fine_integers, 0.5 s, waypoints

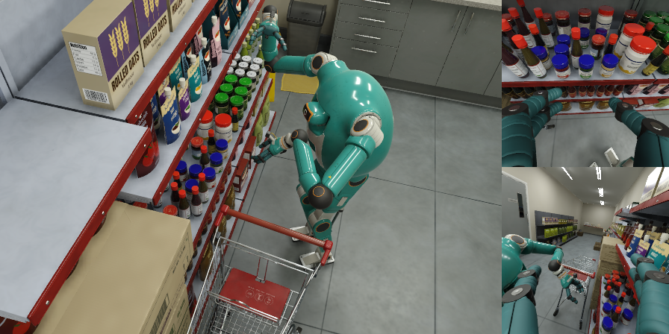R 300 -242 1329, 31 95 -7, 94 -29 20, 126, tips 0 -75 146, 12 74 147, -12 74 147. L 398 25 954, 61 -43 -67, -57 -82 1, 68, tips 0 43 145, 12 -42 146, -12 -41 147. Base. Camera 832 1385 2412, -19 -65 -74, -97 25 3
29976,-24199,132948,-14160,-12631,-15335,12610,0,-7488,14559,1152,7362,14674,-1151,7362,14674,39759,2456,95382,25402,-7939,11321,6755,0,4302,14536,1151,-4176,14628,-1151,-4149,14660,0,0,0

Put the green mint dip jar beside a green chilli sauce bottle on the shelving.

done
